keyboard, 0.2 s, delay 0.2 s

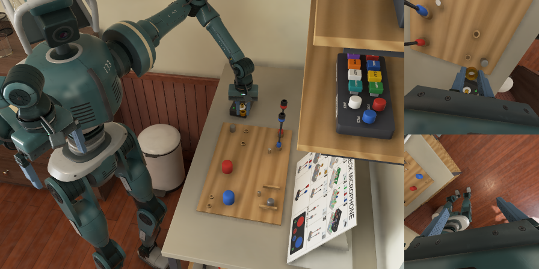R -339 619 567, 0 100 0, -60 0 -80, 110. L 102 1042 1199, 0 100 0, -99 0 11, 27. Base. Camera 1152, -4 69 72, 100 6 0

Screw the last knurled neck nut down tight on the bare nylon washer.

L> d3 f15 w37 q5 x13
